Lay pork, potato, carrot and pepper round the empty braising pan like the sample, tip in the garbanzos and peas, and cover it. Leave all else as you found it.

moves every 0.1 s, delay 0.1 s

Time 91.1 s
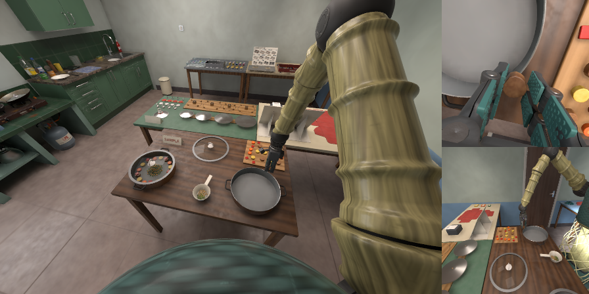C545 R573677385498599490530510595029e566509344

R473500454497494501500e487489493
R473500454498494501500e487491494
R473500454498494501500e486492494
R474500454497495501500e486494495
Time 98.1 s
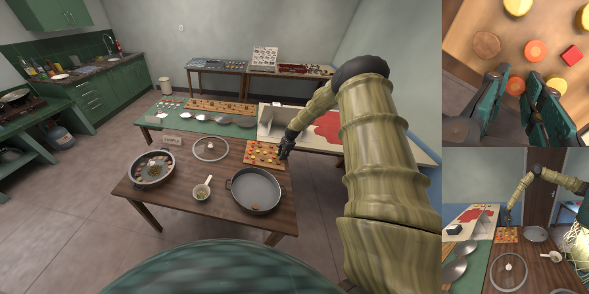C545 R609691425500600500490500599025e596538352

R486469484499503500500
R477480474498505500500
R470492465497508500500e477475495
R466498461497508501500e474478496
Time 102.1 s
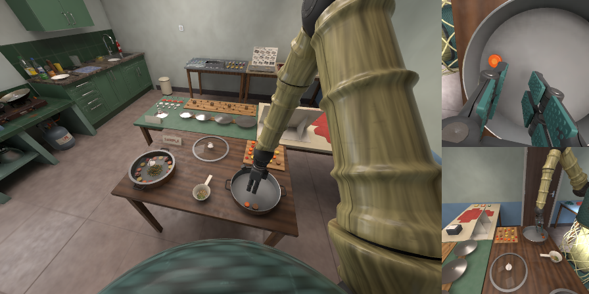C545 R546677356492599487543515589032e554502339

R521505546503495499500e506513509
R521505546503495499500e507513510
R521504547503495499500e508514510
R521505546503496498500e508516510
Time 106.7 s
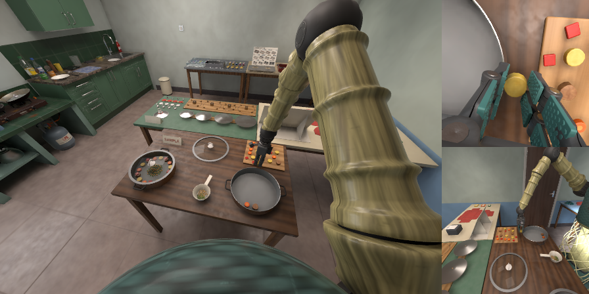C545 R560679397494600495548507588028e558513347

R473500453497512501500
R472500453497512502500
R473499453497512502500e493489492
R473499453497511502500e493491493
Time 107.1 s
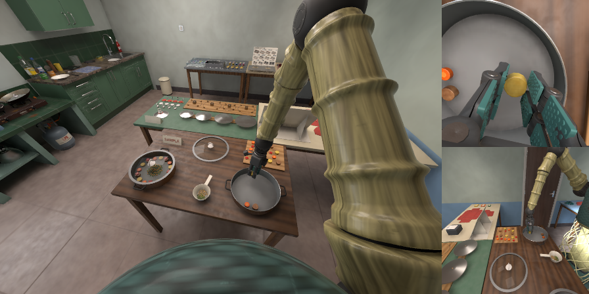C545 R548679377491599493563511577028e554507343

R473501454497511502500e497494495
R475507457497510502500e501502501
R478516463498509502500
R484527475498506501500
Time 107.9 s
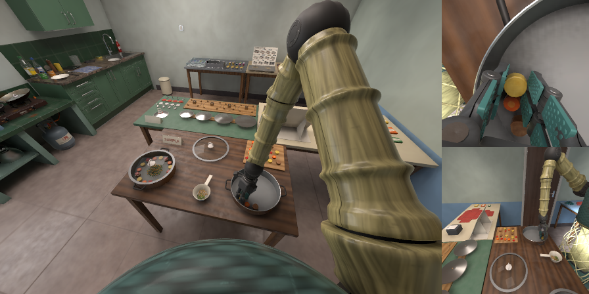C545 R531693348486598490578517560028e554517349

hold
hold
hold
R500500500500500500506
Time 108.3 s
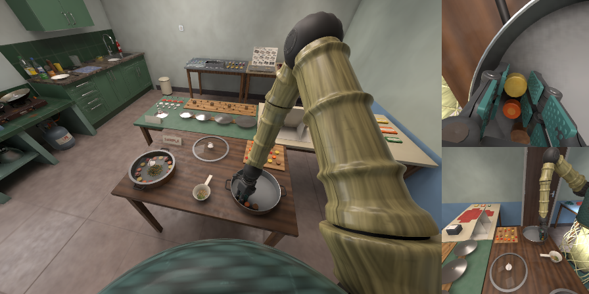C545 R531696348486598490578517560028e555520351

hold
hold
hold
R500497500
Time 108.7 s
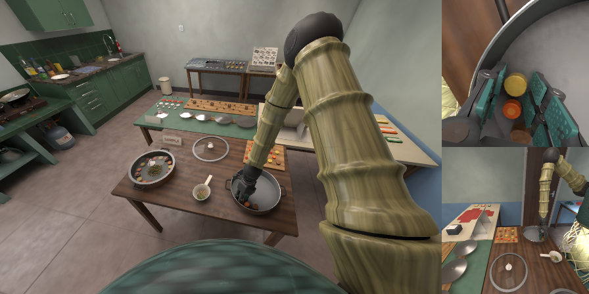C545 R531696348486598490578517560034e555520351

R501485500
R502473502
R506465508500501500500
R510464516500502499500
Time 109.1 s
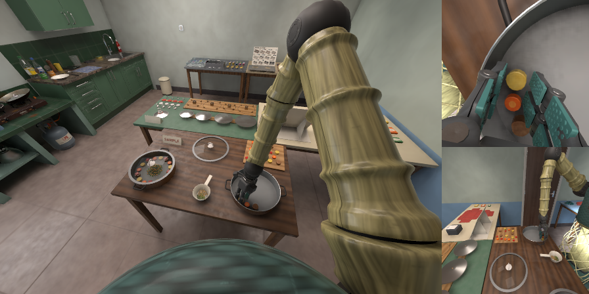C545 R531690349486598490578517560034e554514347

R515476529500504498500
R518491540500506498505
R519500547500506498500e490506503
R521503549501507498500e488510506
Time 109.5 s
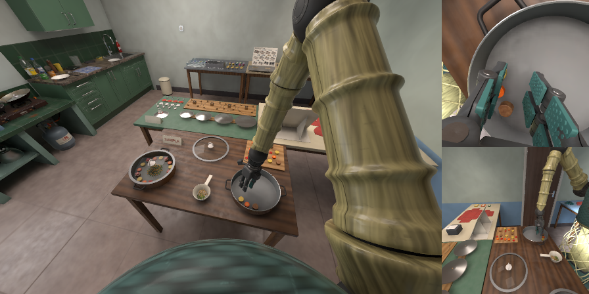C545 R538679361487599491582516555035e551504342

R521503549501508497500e490513508
R520503548501508497500e491515510
R520504548502507497500e491517510
R521504549502507497500e493518510
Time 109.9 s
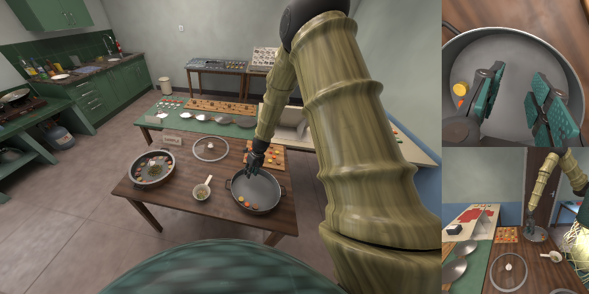C545 R546680382489599493588513546039e547510345

R521503549501508498500e493521511
R520503549501508498500e494522512
R520504549502507497500e495524512
R520504549502507497500e496526512
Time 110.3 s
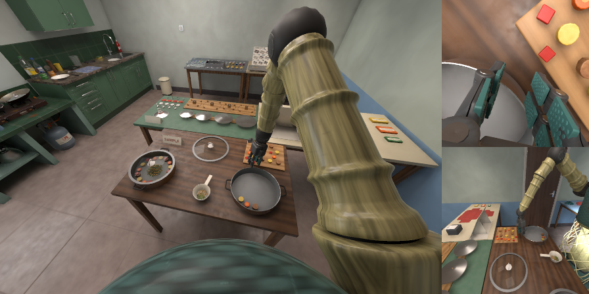C545 R555681404492600495593509535039e544519350

R521504549502507497500e498527512
R521503549502508497500e500529513
R521503548502508498500e501532513
R520504548502507498500e503535513
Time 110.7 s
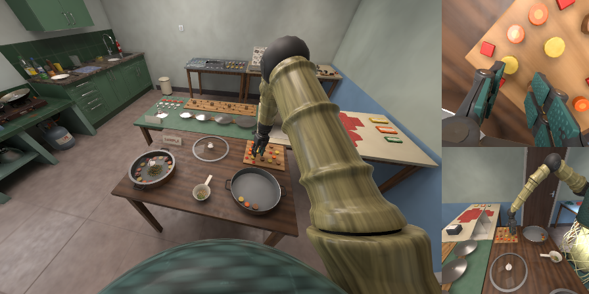C545 R565683426495600497597505525039e543532355

R520504548501507497500e506537512
R520503547501507497500e509537511
R516503538502506498500e509532509
R512503526502504499500
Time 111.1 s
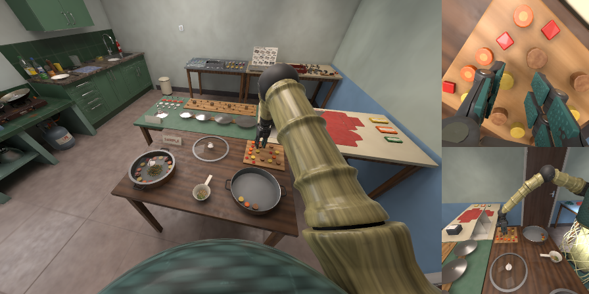C545 R573684447499600498599502514039e545548361

R506501513501502499500
R502499504501501499500
hold
hold
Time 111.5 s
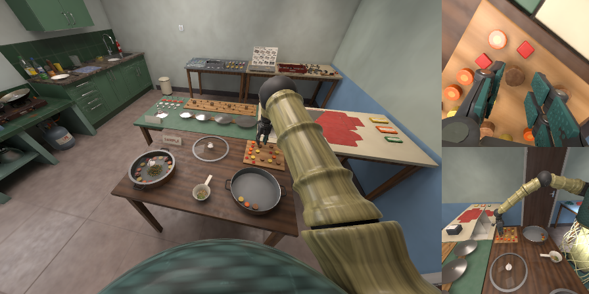C545 R576684454500600499599500510039e547555362

hold
hold
R500500500
R500500500
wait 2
R500509499
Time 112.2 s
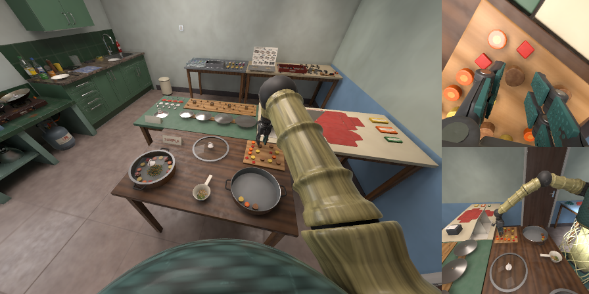C545 R576685454500600500599500510039e547555363

R499518499
R499521499
R500516500
R500509499
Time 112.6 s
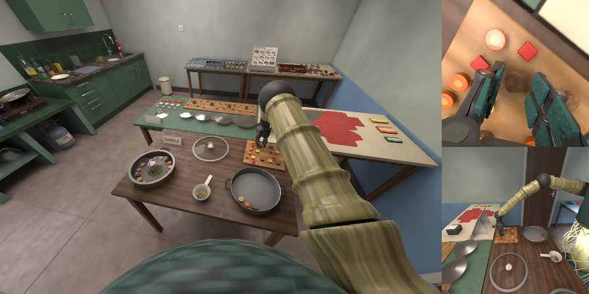C545 R576691454500600500599500510039e548559363

R500502500
hold
R500499500500500500488
hold
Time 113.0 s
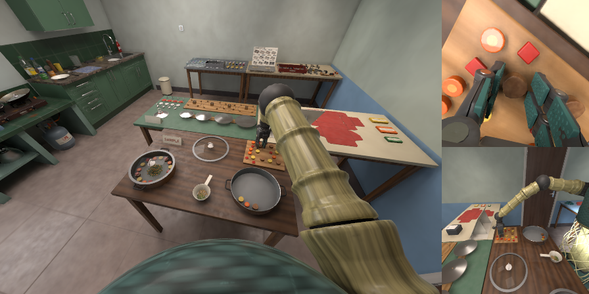C545 R576693454500600500599500510039e548562364

hold
hold
hold
hold
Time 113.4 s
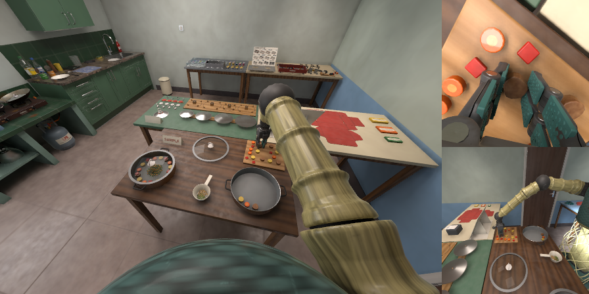C545 R576693454500600500599500510029e548562364

hold
hold
R499499499
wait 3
R500486500
R499473498
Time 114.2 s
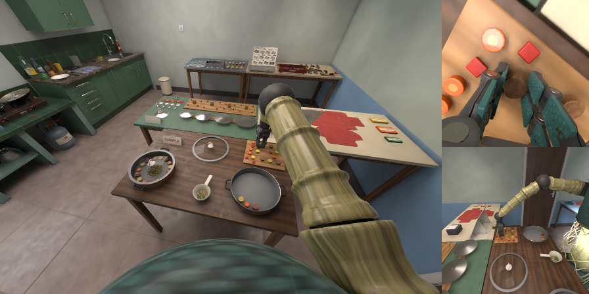C545 R576693454500600500599500510029e548561364

R495466491
R490470481500499501500e488463491
R484480470500498502500
R479491459499498502500
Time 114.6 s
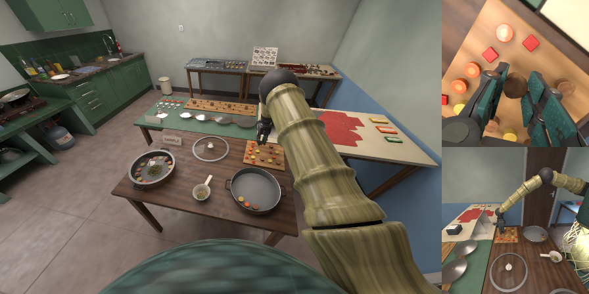C545 R574681450499600500599501511029e545548361

R477497454499498502500
R477499453499497503500
R477500452499497503500e493471487
R477500452499498503500
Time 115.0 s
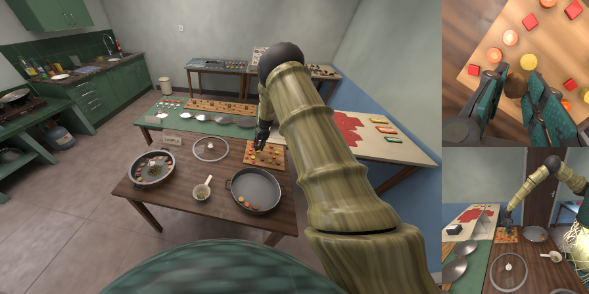C545 R565679431496600500599504514029e541532355

R476499453499498502500
R476499453499497502500
R476500453499497503500
R477500453499498503500
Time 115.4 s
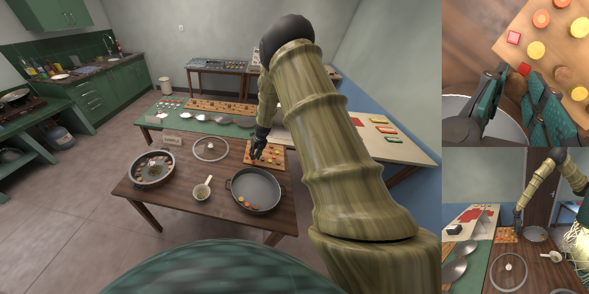C545 R555678410493600500598507518029e540519349

R477500453499498503500e504481490
R477499453499498503500
R476499453499497503500
R476500453499497503500
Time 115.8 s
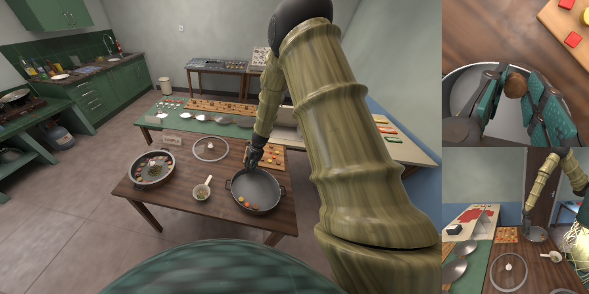C545 R545679389489599499597511521029e542510344

R477500453499498503500
R477501454499498503500
R478508459499498502500
R481517465499498502500
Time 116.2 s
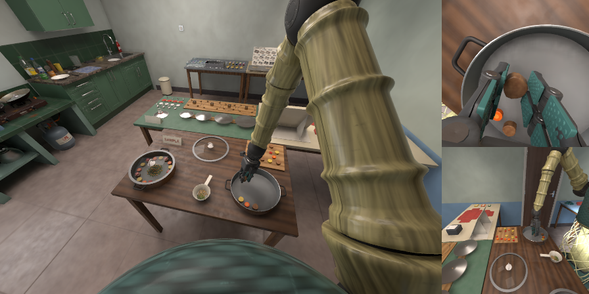C545 R535679368485599498596515524029e549505342

R486528478
R491535489499499501500
R494530496
R495520498
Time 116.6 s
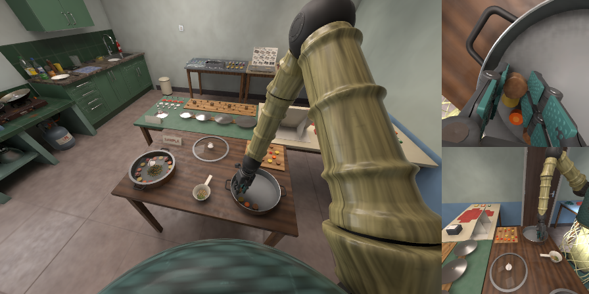C545 R528690358483599497595517526029e554515348

R497509499
hold
R500500500
hold
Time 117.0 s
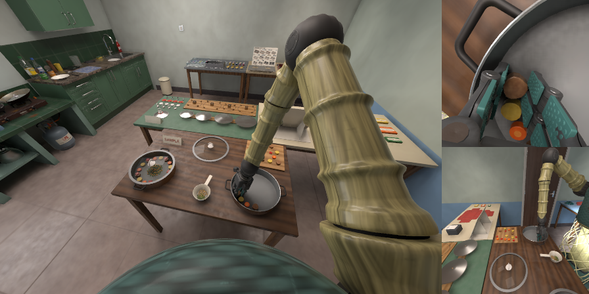C545 R527696357483599496595517527029e556521351

R500500500500500500507
hold
hold
hold
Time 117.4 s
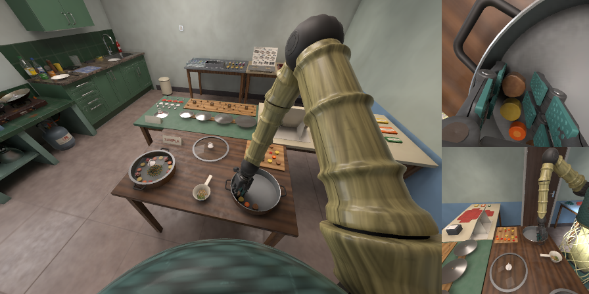C545 R527696357483599496595517526036e556521351

R499497499
R500485500
R502472501
R507464507500502500500
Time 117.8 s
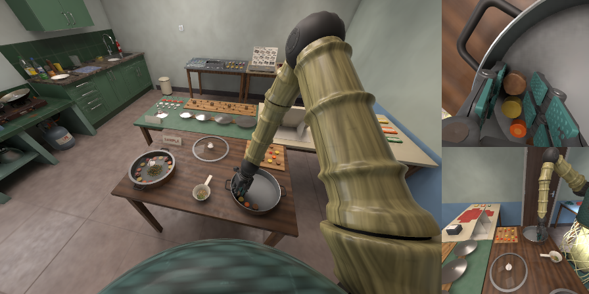C545 R527693357483598496595517526036e555518349

R511465514500504499500e483467478
R514477529500506498500
R515491543499509497500
R516501550499511497500
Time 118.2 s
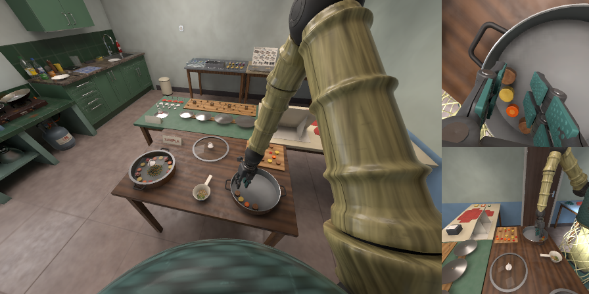C545 R531680365484599498596516521036e549505342

R517504552500511497500
R517504551500512497500
R517504552500512497500e472523509
R517505552500512496500e473527510
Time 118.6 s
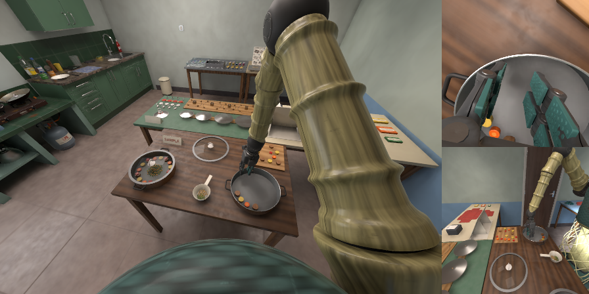C545 R539680387488599499599512504036e537511344

R516505552500512496500e478528510
R517504552500512497500e483530511
R518504552501511497500
R517505551501512496500
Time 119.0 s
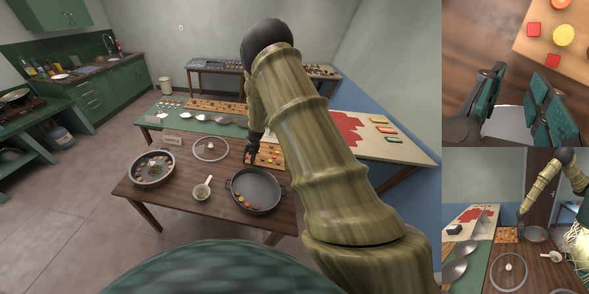C545 R546682410492600499599508486036e527524348

R517505551500512496500
R517505552500512496500
R517505550501511497500
R514504540501509498500e504532510
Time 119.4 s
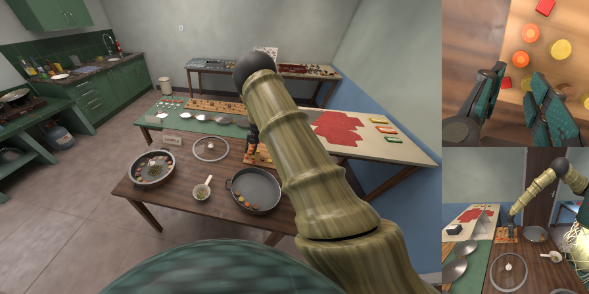C545 R553683433497600499595502468036e525540354

R511502528501507498500
R505501514
hold
hold
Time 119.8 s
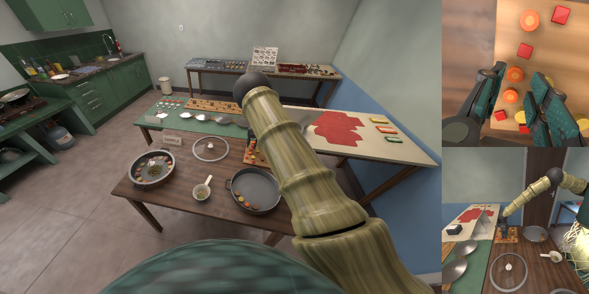C545 R558684446500600499591500459036e526551358

hold
hold
hold
R500509500
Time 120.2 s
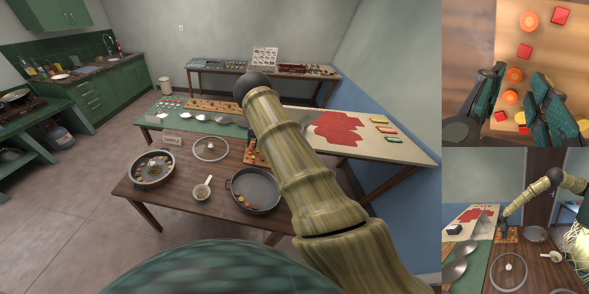C545 R558685446500600500591500459036e526551358

R500519500
R500522500
R500517500
R500509499
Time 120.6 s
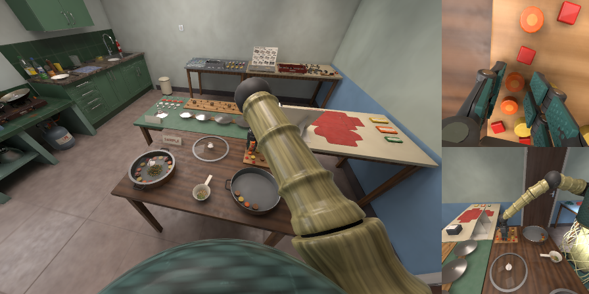C545 R558692446500600500591500459036e527555359

hold
hold
R500500500500500500487
hold
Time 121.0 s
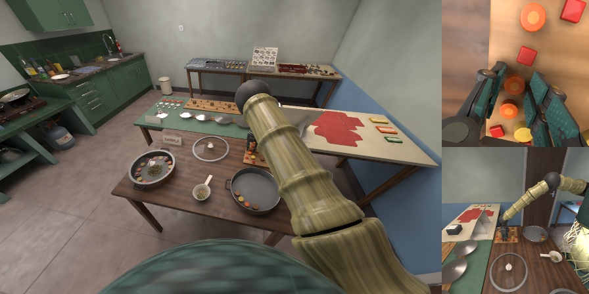C545 R558693446500600500591500459036e528557360

hold
hold
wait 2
R500486500
R499472498
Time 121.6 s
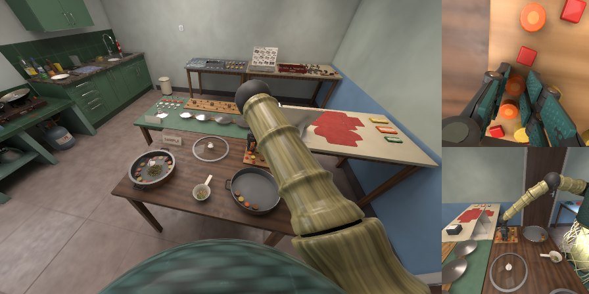C545 R558694446500600500591500459025e528557360

R496466490500499500500e490470491
R492470480500498501500e490465488
R488481468501497502500e501457487
R485492457501495503500e506457487
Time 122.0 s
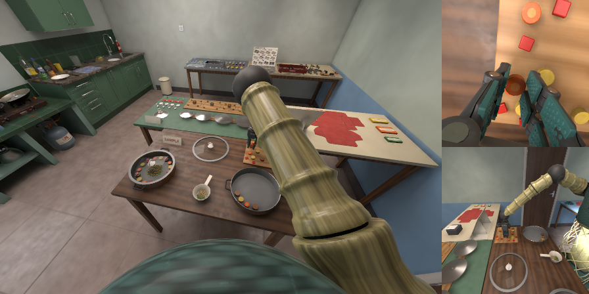C545 R556681442499600501592501461025e525545356

R483497451500494503500e503461486
R481499450500494503500e502467487
R480500450501495503500
R481500450500495503500
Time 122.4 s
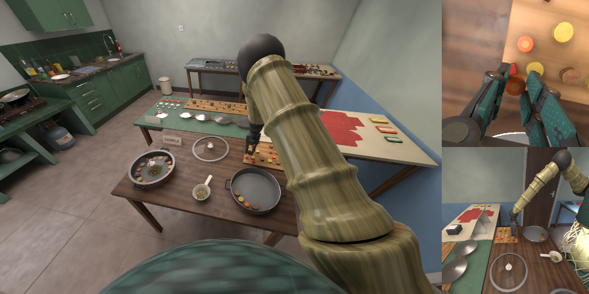C545 R549679422495600502595506468025e526527350

R482500450500494503500
R482500451500494503500
R482500451500494504500
R482500451501494504500
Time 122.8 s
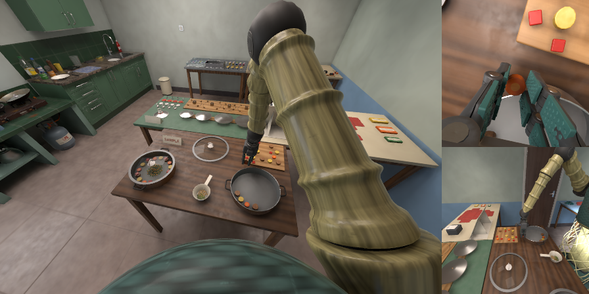C545 R541679400491600503597510476025e532515345

R482500451501495503500
R482501451500495503500
R482508457500495503500
R484518464500496503500
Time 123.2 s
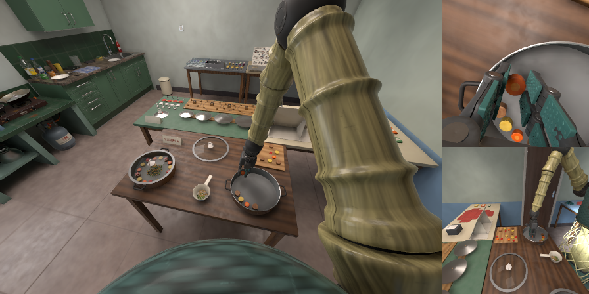C545 R533679378486599504598515484025e545507342

R489529478500497502500
R493534491
R494530497
R494520500
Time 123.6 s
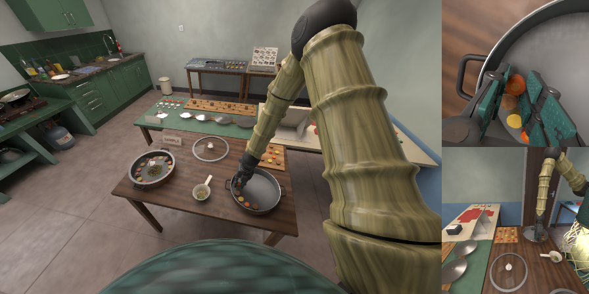C545 R528691367483599504598517489025e556516349

R497510500
hold
hold
hold
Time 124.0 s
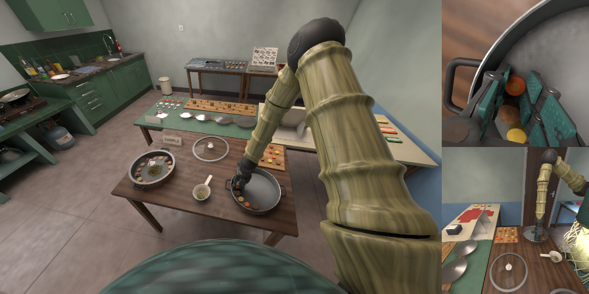C545 R527696367483599504598517489025e558522352

R500499500500500500506
hold
R500500500
hold
